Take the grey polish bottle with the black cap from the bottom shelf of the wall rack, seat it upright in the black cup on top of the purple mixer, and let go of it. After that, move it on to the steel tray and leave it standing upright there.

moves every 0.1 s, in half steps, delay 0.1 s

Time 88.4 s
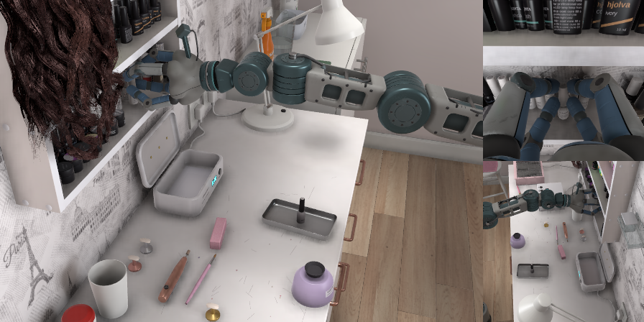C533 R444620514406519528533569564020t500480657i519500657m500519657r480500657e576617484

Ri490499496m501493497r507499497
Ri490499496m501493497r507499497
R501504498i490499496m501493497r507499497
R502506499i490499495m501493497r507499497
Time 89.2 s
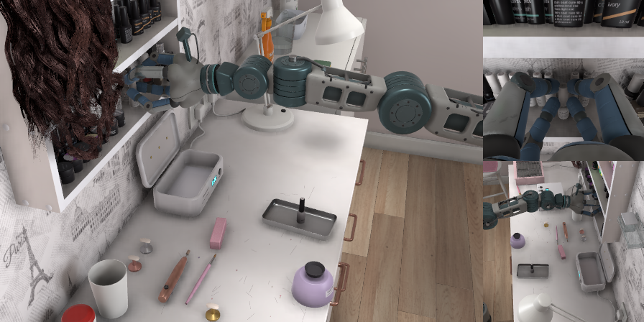C533 R444622514406518528533569564020t500480657i519500657m500519657r480500657e576617485

R499504502i490499495m501493497r507499497
Ri490499495m501493497r507499497
Ri490499496m501493497r507499497
R500500500i490499495m502494497r507499497
Ri490499495m502494497r507499497
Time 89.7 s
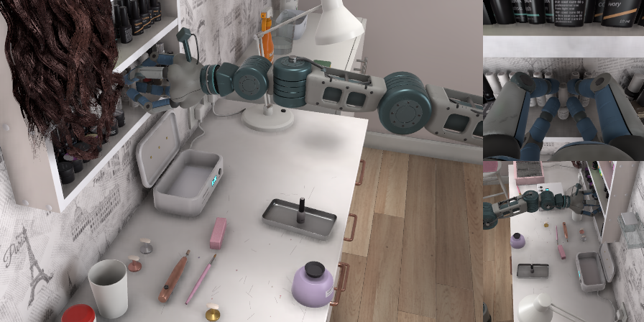C533 R444622514406518528533569564020t500480657i519500657m500519657r480500657e576617485

Ri490499495m502494497r507499497
Ri490499495m502494497r507499497
Ri490499496m502494497r507499497
Ri490499495m502494497r507499497
Rt500503499i495499498m501497499r503499499
R500500500t500499500i500500499m500500501r499500500
Rt500498500i502500500m500502500r498500500
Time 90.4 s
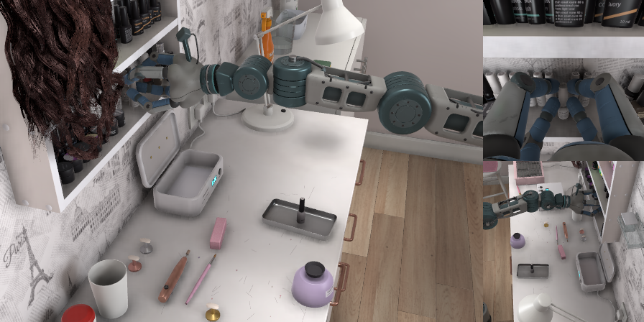C533 R444622514406519528533569564021t500480657i519500657m500520657r480500657e576617485

Rt500496500i504500500m500504500r496500500
Rt500490500i512500500m500511500r489500500
Rt500488500i514500500m500514500r487500500
Rt500492500i509500500m500509500r492500500
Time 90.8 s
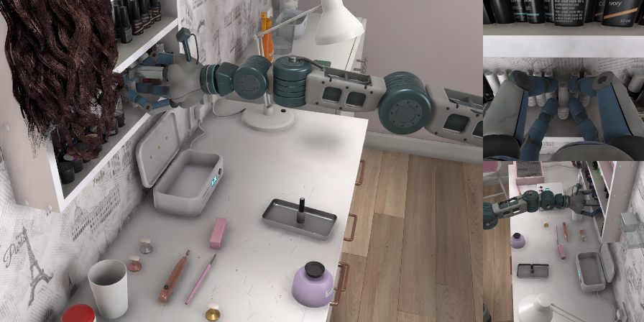C533 R444622514406519528533569564034t500473657i526500658m500526657r473500657e576617485

Rt500497500i503500500m500504500
hold
R500498500t500501500
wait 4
R504498499
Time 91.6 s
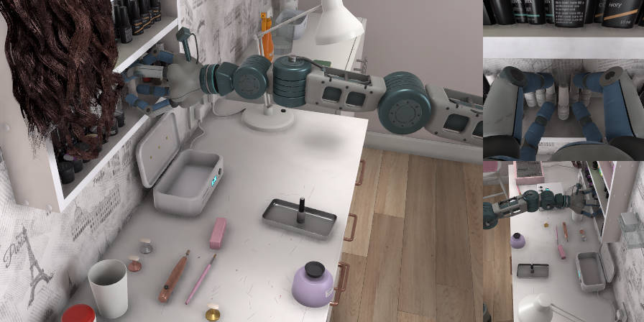C533 R444622514406519528533569564046t500468657i532500657m500533657r467500657e576617484

R511498497
R522498496
R529498493
R542498489
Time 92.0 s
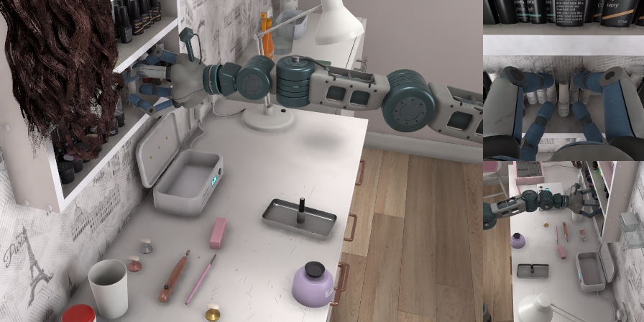C533 R447621513406518528533569564046t500468657i532500657m500533657r467500657e581615486

R561498481
R577496477
R584496475
R584498473
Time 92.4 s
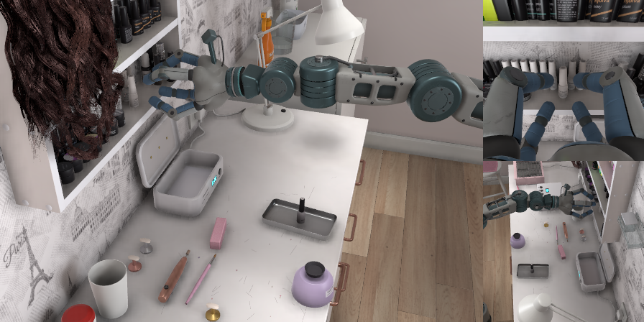C533 R461621509406518528533569564046t500468657i532500657m500532657r467500657e596610488

R582498475
R570496478
R550498485
R529500491
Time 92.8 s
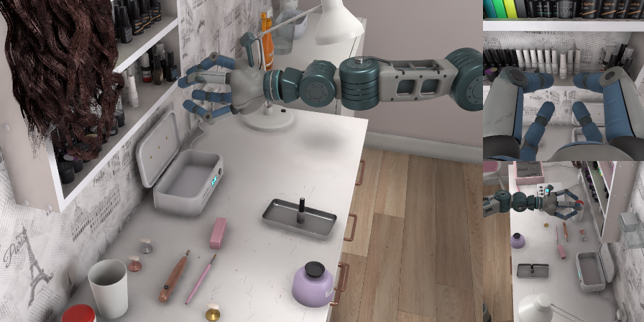C533 R478620504406518528532569564046t500468657i532500657m500532657r467500657e611605487

hold
hold
hold
hold
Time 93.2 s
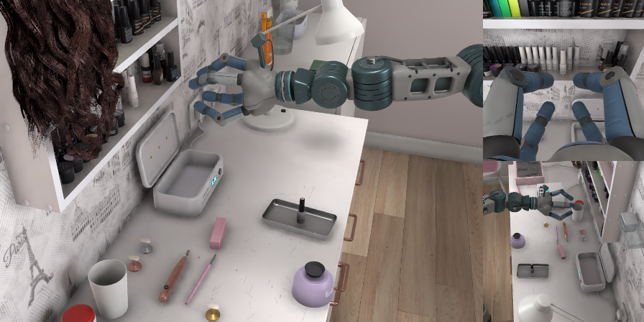C533 R480620503406518528533569564046t500468657i532500657m500532657r467500657e612604487

hold
hold
hold
hold
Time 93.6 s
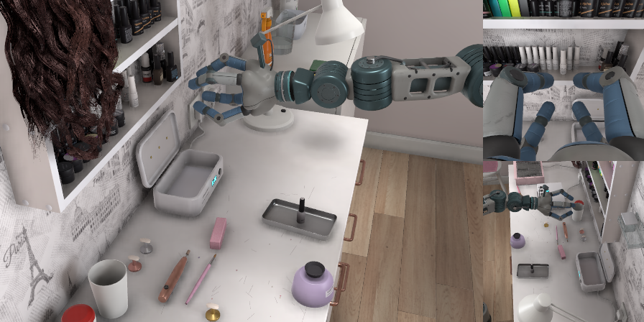C533 R480620504406519528533569564046t500468657i532500657m500532657r467500657e612604487

hold
hold
hold
hold
